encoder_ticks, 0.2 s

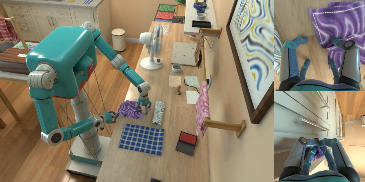R joints 6 30 -63 95 21 -13 -46, 298 -30 861, 42 74 -52, -43 67 61, 4, tips 0 -8 118, 4 0 116, 0 10 119, -10 0 119. L joints 51 -3 -38 45 31 -85 79, 497 33 923, -1 0 -100, -79 -62 0, 80, tips 0 47 123, 46 0 123, 0 -47 123, -47 0 123. Torso joints 653. Base. Camera 669 -909 2011, -16 71 -69, 98 22 -1
2121,2387,1336,3128,2287,1898,1527,4,0,-8,118,4,0,116,0,10,119,-10,0,119,2632,2012,1618,2557,2402,1077,2948,80,0,47,123,46,0,123,0,-47,123,-47,0,123,653,0,0,2048

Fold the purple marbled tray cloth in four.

2125,2389,1335,3129,2290,1897,1528,0,0,-4,117,-1,0,114,0,-2,113,2,0,113,2631,2012,1618,2556,2401,1081,2948,80,0,47,122,47,0,123,0,-46,123,-46,0,123,653,0,0,2048
